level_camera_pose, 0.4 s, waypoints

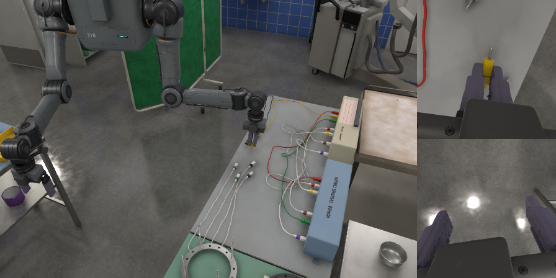R -655 895 786, 0 100 0, -98 0 19, 94. L 169 952 1095, -5 99 -13, -94 0 33, 11. Base. Camera 996, -2 65 76, 100 3 0
R336724447500600500402500519094 L542738524495599487406500533011 B500500500

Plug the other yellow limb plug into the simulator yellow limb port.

L542731524497599486403500525000
